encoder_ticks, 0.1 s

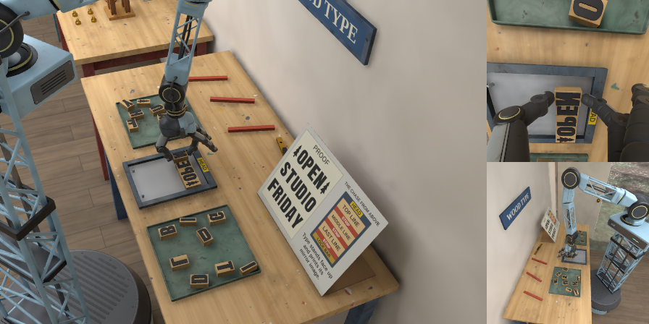R joints 40 68 6 123 27 -14 -28, 424 -252 912, 1 -3 -100, 80 -60 3, 48, tips 0 -36 176, 30 116 164, 0 34 178, -30 115 165. Torso joints 862. Base. Camera -603 -1003 2139, 64 31 -71, 49 -87 5
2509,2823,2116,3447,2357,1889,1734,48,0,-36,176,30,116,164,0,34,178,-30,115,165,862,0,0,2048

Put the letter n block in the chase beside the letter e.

2515,2839,2120,3436,2364,1882,1722,33,0,-34,175,30,116,165,0,31,177,-30,115,164,861,0,0,2048
